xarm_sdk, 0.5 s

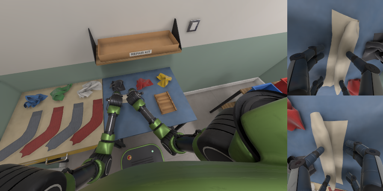R 568 -34 813, 24 0 -97, -97 2 -24, 55, tips 0 -37 145, 12 35 147, -12 35 146. L 570 86 813, 24 0 -97, 97 0 24, 55, tips 0 37 145, 12 -35 146, -12 -35 147. Base. Camera 100 -16 1604, 51 -12 -85, -23 -97 0
right.set_servo_cartesian([567.7, -33.6, 812.7, -166.1, 0.3, -91.2])
right.set_gripper_position(370)
right.move_thumb(0.0, -36.9, 145.5)
right.move_index(11.5, 35.2, 146.7)
right.move_middle(-11.5, 35.1, 146.5)
left.set_servo_cartesian([570.3, 86.0, 812.7, 166.2, -0.2, 90.3])
left.set_gripper_position(371)
left.move_thumb(0.0, 37.0, 145.3)
left.move_index(11.5, -35.1, 146.4)
left.move_middle(-11.5, -35.4, 146.8)
base.move(0.0, 0.0, 0.0)

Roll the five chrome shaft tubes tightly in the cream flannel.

right.set_servo_cartesian([561.3, -33.8, 813.0, -166.1, 0.4, -91.2])
right.set_gripper_position(369)
right.move_thumb(0.0, -36.6, 145.5)
right.move_index(11.5, 35.4, 146.7)
right.move_middle(-11.5, 35.3, 146.5)
left.set_servo_cartesian([562.9, 86.0, 813.0, 166.2, -0.2, 90.3])
left.set_gripper_position(367)
left.move_thumb(0.0, 36.0, 145.3)
left.move_index(11.5, -35.3, 146.4)
left.move_middle(-11.5, -35.9, 146.7)
base.move(0.1, 0.0, 0.0)
